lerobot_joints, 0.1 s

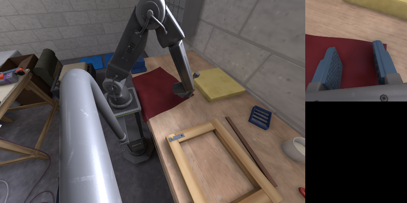R joints 24 29 123 100 38 37, 413 -49 28, 67 37 -64, 48 -88 0, 46. Camera 45 -428 501, 21 60 -78, 95 -33 0
{"j1.pos": 23.6, "j2.pos": 28.8, "j3.pos": 123.1, "j4.pos": 100.3, "j5.pos": 38.1, "j6.pos": 37.5, "grip.pos": 49}

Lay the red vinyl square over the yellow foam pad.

{"j1.pos": 23.9, "j2.pos": 30.2, "j3.pos": 123.0, "j4.pos": 101.6, "j5.pos": 38.5, "j6.pos": 35.4, "grip.pos": 49}
